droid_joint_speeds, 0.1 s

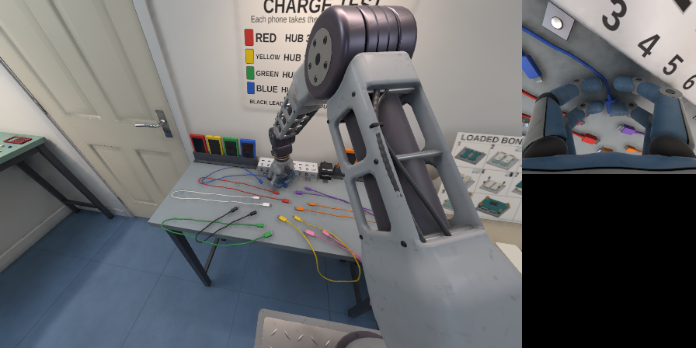R joints -21 48 94 -9 37 85, 849 191 849, 5 -9 -99, 54 -84 10, 14, tips 19 -16 130, 18 14 130, -18 8 124, -18 -15 130. Torso joints 438. Base. Head 9 42. Camera 281 203 1415, 73 11 -67, 15 -99 0

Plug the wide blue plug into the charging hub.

[0.00, 0.01, -0.01, 0.00, -0.01, 0.00, 0.86, 0.000, 0.000, 0.000, 0.000, 0.000, 0.000, 0.000, 0.023, 0.007, 0.000, 0.000, 0.000, -0.001, 0.000, 0.000, 0.00, 0.00, 0.00]
